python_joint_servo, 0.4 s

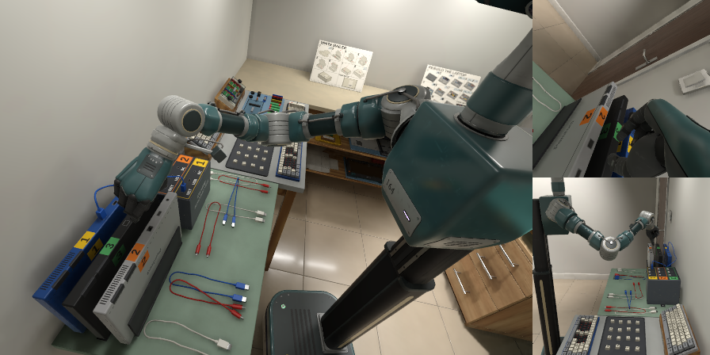R joints 53 27 -43 91 66 -70 -40, 624 -12 263, 33 3 -95, 22 97 10, 10, tips 15 29 124, 15 65 125, 7 43 70, -10 41 62, -22 39 57. Torso joints 793. Base. Camera 440 329 716, -14 -72 -68, -99 4 16
arm.servo_j([0.931, 0.466, -0.743, 1.583, 1.149, -1.218, -0.700])
arm.gripper.move(0.010)
arm.move_thumb(0.015, 0.029, 0.124)
arm.move_index(0.015, 0.065, 0.125)
arm.move_middle(0.007, 0.043, 0.070)
arm.move_ring(-0.010, 0.041, 0.062)
arm.move_little(-0.022, 0.039, 0.057)
torso.move(0.793)
base.move(0.000, 0.000, 0.000)

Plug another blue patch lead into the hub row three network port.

arm.servo_j([0.816, 0.496, -0.765, 1.730, 1.206, -1.308, -0.527])
arm.gripper.move(0.009)
arm.move_thumb(0.015, 0.030, 0.124)
arm.move_index(0.015, 0.064, 0.125)
arm.move_middle(0.007, 0.043, 0.073)
arm.move_ring(-0.010, 0.041, 0.065)
arm.move_little(-0.021, 0.039, 0.059)
